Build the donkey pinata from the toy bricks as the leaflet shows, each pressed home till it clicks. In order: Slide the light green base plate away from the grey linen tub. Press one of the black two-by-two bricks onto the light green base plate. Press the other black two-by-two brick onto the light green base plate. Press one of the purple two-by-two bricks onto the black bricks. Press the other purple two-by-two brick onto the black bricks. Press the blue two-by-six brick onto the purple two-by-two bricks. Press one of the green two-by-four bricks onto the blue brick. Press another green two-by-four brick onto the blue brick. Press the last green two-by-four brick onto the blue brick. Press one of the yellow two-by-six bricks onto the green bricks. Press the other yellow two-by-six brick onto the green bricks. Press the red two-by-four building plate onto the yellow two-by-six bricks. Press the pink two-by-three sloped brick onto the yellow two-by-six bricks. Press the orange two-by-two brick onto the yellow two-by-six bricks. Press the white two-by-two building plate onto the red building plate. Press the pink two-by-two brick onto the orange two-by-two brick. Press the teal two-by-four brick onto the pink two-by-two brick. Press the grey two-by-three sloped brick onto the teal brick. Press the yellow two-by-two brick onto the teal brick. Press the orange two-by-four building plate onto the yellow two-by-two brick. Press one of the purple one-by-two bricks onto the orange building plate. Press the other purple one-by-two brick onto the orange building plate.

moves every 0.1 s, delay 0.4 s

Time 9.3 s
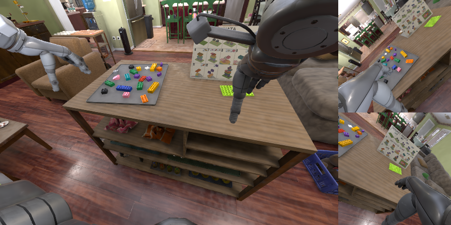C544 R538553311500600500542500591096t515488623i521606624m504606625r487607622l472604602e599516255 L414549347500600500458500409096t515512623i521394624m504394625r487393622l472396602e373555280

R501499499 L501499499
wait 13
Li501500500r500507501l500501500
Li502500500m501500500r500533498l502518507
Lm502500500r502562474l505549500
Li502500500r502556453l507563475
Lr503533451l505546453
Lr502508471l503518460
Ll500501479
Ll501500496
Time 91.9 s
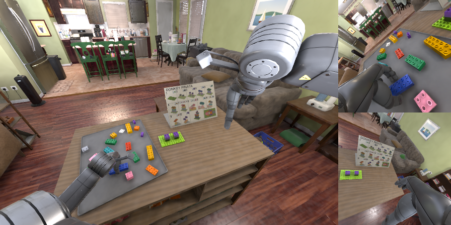C536 R547559330500600500542500591096t515488623i521606624m504606625r487607622l472604602e603524266 L432658343500600500535500406042t515482625i524426625m507425625r490459566l478461560e402621252

L501498500t500495500i500505500m500505500
L501491500t500497499i500502499m500501499
L502483501t500490497i499504498m500503498r500500498l501499498
L507472505t501483495i499506498m499506497r500500497e495497519
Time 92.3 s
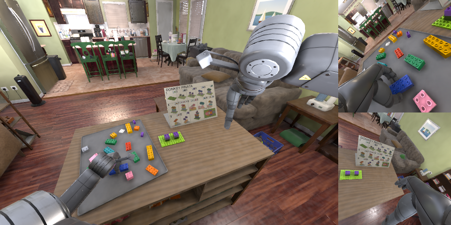C536 R547559330500600500542500591096t515488623i521606624m504606625r487607622l472604602e603524266 L432658343500600500535500406031t515478625i524432625m507431625r490459566l478461560e402622252

L515466511t501482495i499508498m499507497l501499497e498499531
L526468520499501500500m499508498r500500497e508503545
L536475527499501500500i499509498r500500497l500500498
L543485532l500500498
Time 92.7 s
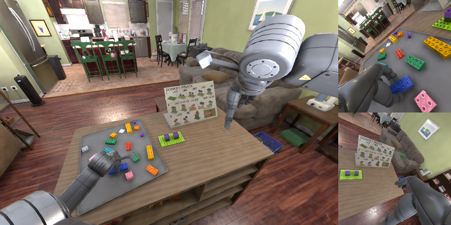C536 R547559330500600500542500591096t515488623i521606624m504606625r487607622l472604602e603524266 L433655343500600500535500406028t515477624i524434625m507433625r490459566l479461559e402621252

L545491534500501500500t502484496m500508497r500500497l500500498
L545495534
L545496534501501500500r500499497l500499498
L545496534501501500500
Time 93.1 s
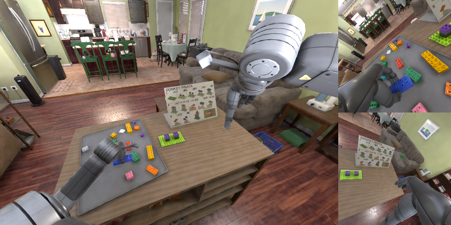C536 R547558330500600500542500591096t515488623i521606624m504606625r487607622l472604602e603524266 L441644350500600500535500406027t515475624i524433625m506433625r490459562l479460556e405622268

L545496533
L545496533t501484496r500499498l500499498
L545497533500501500500
L545496534
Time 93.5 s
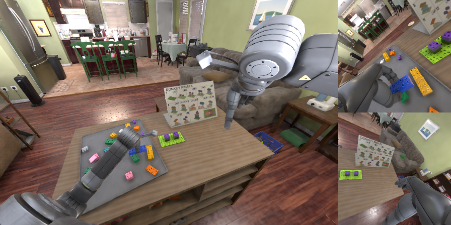C536 R547559330500600500543500591096t515488623i521606624m504606625r487607622l472604602e603524266 L458642364500600499534500406027t515475624i524434625m506433625r490459559l479460554e418625286

L544496533501501500500
L545497533e539484527
L544499532501501499500
L540502530
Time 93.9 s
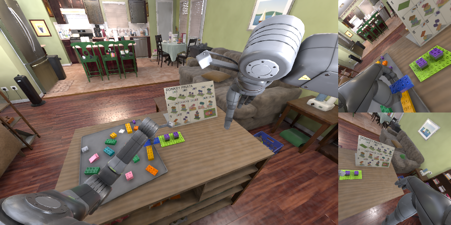C536 R546559330500600500543500591096t515488623i521606624m504606625r487607622l472604602e602524266 L476641377500600499533499406027t515475624i524434625m506433625r490458557l478459552e435624300

L535506525
L525511517501500500500
L513514508
L504510502
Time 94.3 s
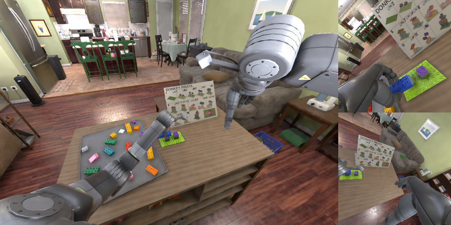C536 R546559330500600500543500591096t515488623i521606624m504606625r487607622l472604602e602524265 L493641391500600499532500405027t515475624i524434625m506433625r490458556l478458551e451618311

L500504500
hold
hold
hold
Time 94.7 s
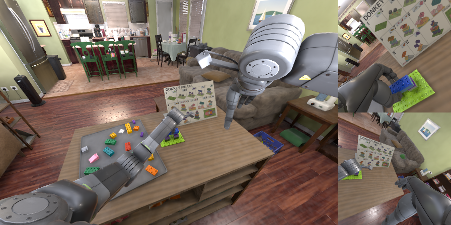C536 R546559330500600500543500591096t515488623i521606624m504606625r487607622l472604602e602524265 L503645398499600499531500405027t515475624i524434625m506433625r490458556l478458551e461613315

hold
hold
L499498498
hold
hold
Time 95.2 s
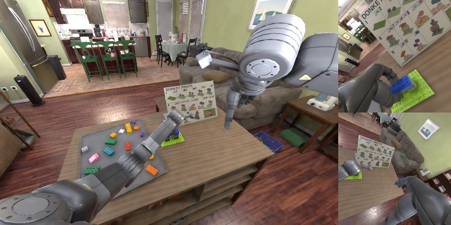C536 R546559330500600500542500591096t515488623i521606624m504606625r487607622l472604602e602524265 L503646399500600500531500405027t515475624i524434625m506433625r490458556l478458551e461613315

hold
L499501500501499500500
L499502500
L499504500501499500500
L500503499
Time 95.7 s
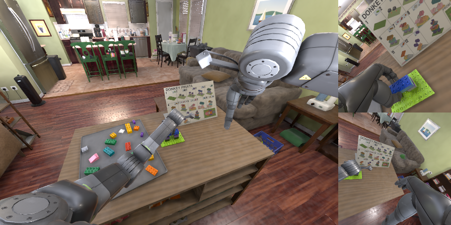C536 R546559330500600500542500591096t515488623i521606624m504606625r487607622l472604602e602524265 L503646399500600500531500405027t515475624i524434625m506433625r490458556l478458551e461613315

L500503499
L501501499
hold
hold
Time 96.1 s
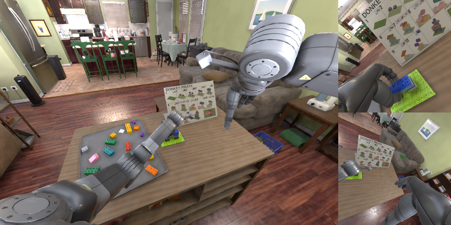C536 R546559330500600500542500591096t515488623i521606624m504606625r487607622l472604602e602524265 L502647399500600501532501405027t515475624i524434625m506433625r490458556l478458551e461614315

hold
L500499499
L500497499
L501497499500499500500
L501498499
L501500499
L500501499
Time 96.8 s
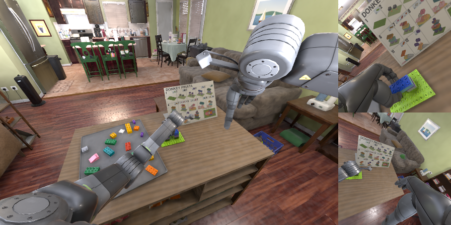C536 R546559330500600500542500591096t515488623i521606624m504606625r487607622l472604602e602524266 L503648399500600501532501405027t515475624i524434625m506433625r490458556l478458551e461614315

L500501499
hold
hold
L500503499t503473491i498515495m499513495
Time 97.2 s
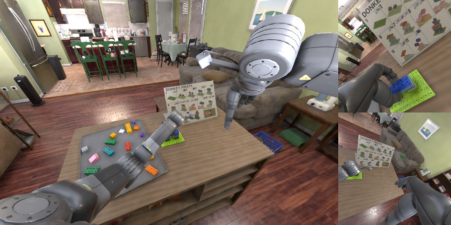C536 R546559330500600500542500591096t515488623i521606624m504606625r487607622l472604602e602524265 L503648399500600501533501406027t515475624i524434625m506433625r490458556l478458551e461614314

L500507499t505459482i497522491m499520491
L500509498t505458481i497523491r499499500
L499512498t505457480i496523491m499520490
L499513498m499520491
L499514498
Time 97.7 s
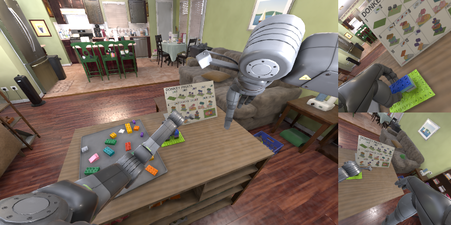C536 R546559330500600500542500591096t515488623i521606624m504606625r487607622l472604602e602524266 L503648400500600502533501406026t515475624i524434625m506434625r490458556l478458551e462614315

hold
hold
L498509498
L498506498
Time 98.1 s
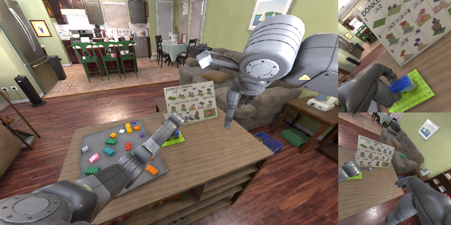C536 R546559330500600500543500591096t515488623i521606624m504606625r487607622l472604602e602524266 L503649401501600502533502406025t514474624i522435625m506434624r489457556l478458551e462614315

L499503498
L499501498
L499500498
hold
hold
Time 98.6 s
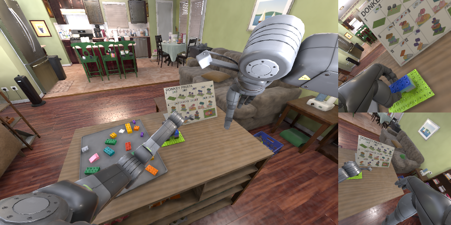C536 R546559330500600500542500591096t515488623i521606624m504606625r487607622l472604602e602524266 L503649400500600502533502406025t514474624i522435625m506434624r489457556l478458551e462614315

Lt504466487i499517495m500516494r500500499
L499499498t501488497i500506498m500506498r500500499
Lt500501500i500499500m500499500r500500501
L499499499t500501500i499499500r500500501
L499498499t500501500i499498500m500498500
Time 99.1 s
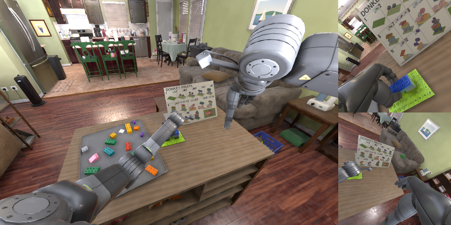C536 R546559330500600500542500591096t515488623i521606624m504606625r487607622l472604602e602524265 L503649400500600501533501406025t514474624i522434625m506434625r489457556l478458551e462614314

L499495499t500501500i499498500m500498500
L499490499t500506500i500494500m500494500r500500501l500501501
L498483498t500511500i501489500m500489500r500500503l500500503
L491473494500498500500t500514500i501484500m500485500r500500504l500501503
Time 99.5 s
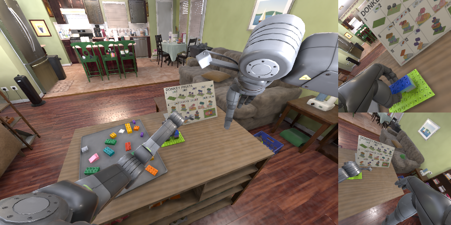C536 R546559330500600500542500591096t515488623i521606624m504606625r487607622l472604602e602524265 L503649399500600501533501406030t515477624i522433625m506432625r490457557l478458551e462614314

L480466488500495500500t500515500i501482500m500483500r500502506l501502506
L466470480500490500500t500516500i501481500m500482500
L455479473500485500500t501512500r500500502l500500503e472510492
L449489470499482500500i500494500r500500502l500500502
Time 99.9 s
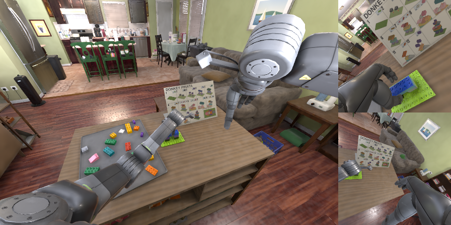C536 R546559330500600500542500591096t515488623i521606624m504606625r487607622l472604602e602524265 L502645399500600501533501406045t515484624i522424625m506424625r490458559l478459553e461614315

L446495469499481500500i500499500r500500502
L446499469499480500500t500501500
L447500469500480501500r500501501l501500501
L447499469500480501500
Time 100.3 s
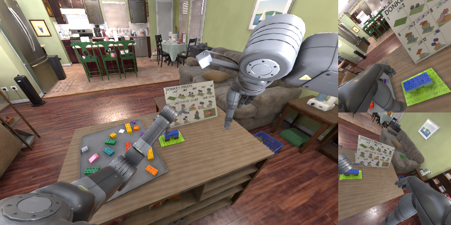C536 R546559330500600500542500591096t515488623i521606624m504606625r487607622l472604602e602524265 L489635391500600502547501412083t515502624i524403625m506404625r490459564l478461558e454616313

L448499470500481500500e491517474
L447499470499480500500e515523468
L447500469499480500500e528524466
L447501468499480501500e524518470
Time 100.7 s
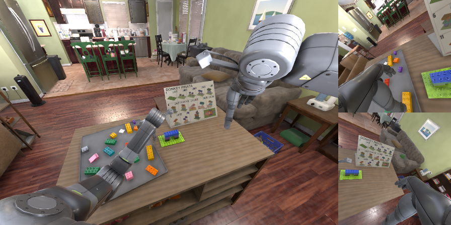C536 R546559330500600500542500591096t515488623i521606624m504606625r487607622l472604602e602524265 L468634380500600501568501427085t515503624i524403625m506404625r490460566l478461559e443621306

L447503468499480501500e513512475
L446505468499480501500e505509478
L447508469499480501500e497508480
L447511469499480501500
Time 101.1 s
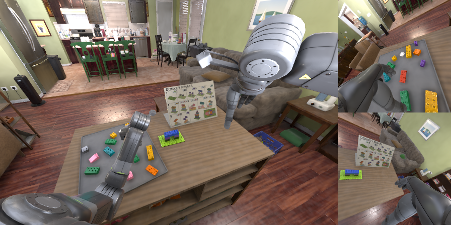C536 R546559330500600500542500591096t515488623i521606624m504606625r487607622l472604602e603524266 L448634368501600501585500447085t515503624i524403625m506403625r490460566l479461560e445629295

L449513470500480501500
L449515471500481501500
L451518472500482500500
L455522473500484500500
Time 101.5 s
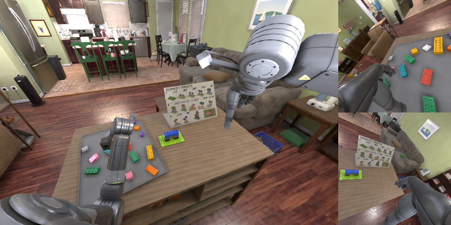C536 R546559330500600500542500591096t515488623i521606624m504606625r487607622l472604602e602524266 L427636356500600500596500471085t515503624i524403625m506403625r490460566l479461560e448633286

L462524477500488501500
L475523484500493501500
L486519491
L496512496
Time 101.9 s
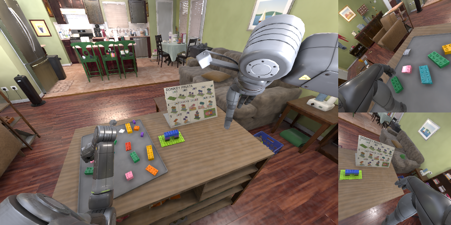C536 R546559330500600500542500591096t515488623i521606624m504606625r487607622l472604602e603524266 L408643345501600500600499496085t515503624i524403625m506403625r490460566l479461560e443635278

hold
hold
hold
hold
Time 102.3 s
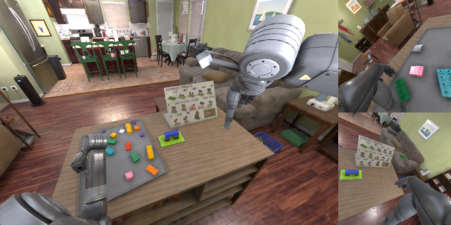C536 R547559330500600500542500591096t515488623i521606624m504606625r487607622l472604602e603524266 L398652340500600500600500505085t515503624i524403625m506403625r490460566l479461560e442637272

hold
L501498500
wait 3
L501505499499500500500t500495500i500505500m500505500
L501511499
L501514499t500495500i500505500m500505500e499501494
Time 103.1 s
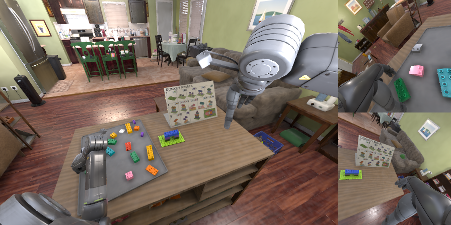C536 R546559330500600500542500591096t515488623i521606624m504606625r487607622l472604602e603524266 L398653340500600500600500505085t515503624i524403625m506403625r490460566l479461560e442637271

L500511499t500495500i500505500m500505500
L500506499t500495500i500505500m500505500
Lt500495500i500505500m500505500
Lt500495500i500505500m500505500
Lt500496500i500505500m500505500
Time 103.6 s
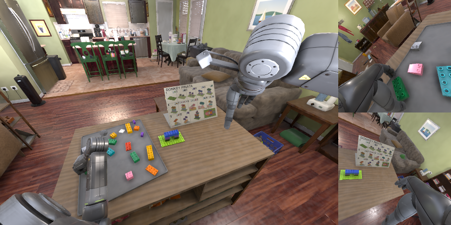C536 R546559330500600500543500591096t515488623i521606624m504606625r487607622l472604602e603524266 L398656340500600499600500505076t515499624i523408625m506408625r490460566l479461560e442637270

Lt500496500i500505500m500505500
L501497499t499500500i501500500m501500500
L502490500t500493500i500502500m500502500l500500499
L506482502t501486499i500505500m500505499r500500497l500500497
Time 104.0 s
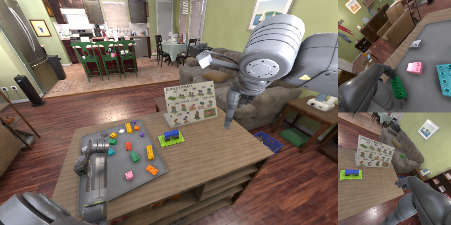C536 R546559330500600500542500591096t515488623i521606624m504606625r487607622l472604602e603524266 L398658340500600500600500505064t515493624i523414625m506414625r490460566l479461560e442637269

L518476509500502500500t501481499i499508500m499508499l501500497
L532475517500505500500i499509500m500509499r500500497
L544479523500511500500t501482498i499511499m500511498r500500497l501499497
L551485526500515500500
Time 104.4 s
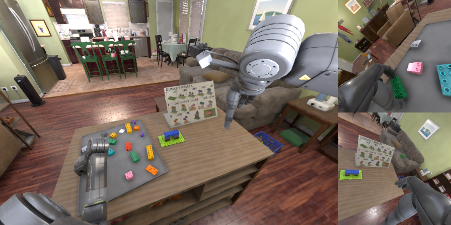C536 R546559330500600500543500591096t515488623i521606624m504606625r487607622l472604602e603524266 L398657340500600499600500505062t515492624i524416625m507416625r490460566l479461560e442637270

L553490528500518500500r500500497e513497513
L554491529500519500500i499509499m500509498r500499497l500500498e512497513
L554492528500520500500
L554492527500520499500r500499497l500500498
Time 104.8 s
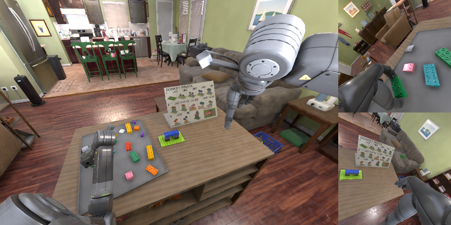C536 R547559330500600500542500591096t515488623i521606624m504606625r487607622l472604602e603524266 L409649346500600500600500498059t515490625i524416626m506416625r490460562l479461556e445636276

L554492528501520499500
L554492528501520499500
L553492527501519500500m499509499r500499499l500499499
L553492527500519500500
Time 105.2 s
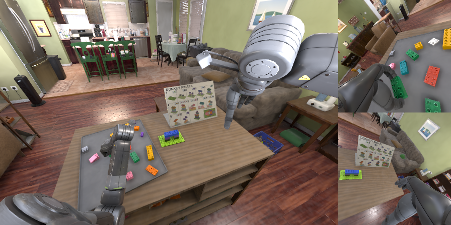C536 R546559330500600500543500591096t515488623i521606624m504606625r487607622l472604602e602524266 L429645357499600499596501473059t515491624i524417625m507417625r490459559l479460553e450635281

L554492528500520500500
L553492528500520499500r499499499l500499499e515488520
L553492527501520499500e515487520
L552492527501519499500e516486520
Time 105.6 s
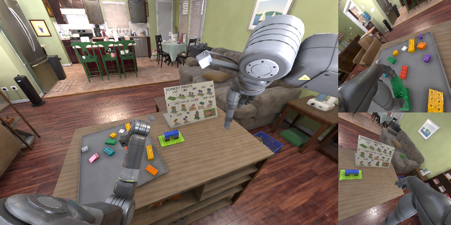C536 R546559330500600500543500591096t515488623i521606624m504606625r487607622l472604602e602524266 L450643368499600500586500448059t515491624i523417625m506417625r490459557l479460552e457632288

L553491527501519499500
L554491528501520499500e513481525
L554491528501520499500e503478530
L552493528500519500500e496474534
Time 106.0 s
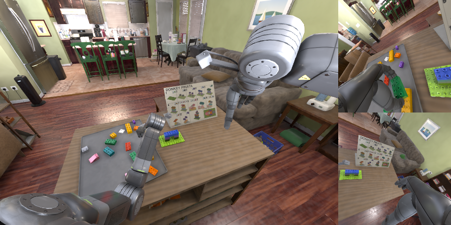C536 R546559330500600500542500591096t515488623i521606624m504606625r487607622l472604602e602524266 L471640380499600499569500427059t515491624i523417625m506417625r490458556l478458551e464628296

L549497526500516500500e497470534
L543503523500511499500e504472527
L530509516501506499500e508481515
L517513508
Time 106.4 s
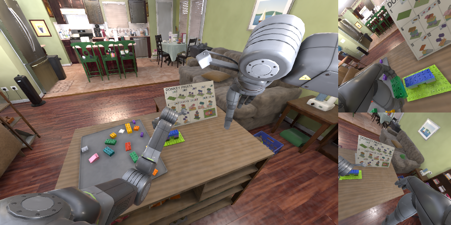C536 R546559330500600500543500591096t515488623i521606624m504606625r487607622l472604602e602524266 L492637391500600500547500412059t515491624i523417625m506417625r490458556l478458551e469620305

L507509502
L502503500500500499500
hold
hold
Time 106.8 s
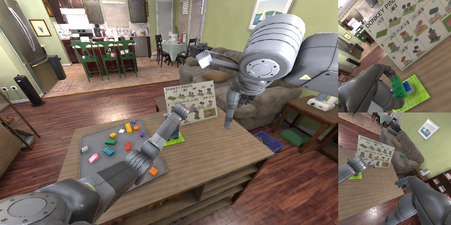C536 R546559330500600500543500591096t515488623i521606624m504606625r487607622l472604602e602524265 L509638400499600500532500405059t515491624i523417625m506417625r490458556l478458551e470610316

hold
hold
hold
L499499499
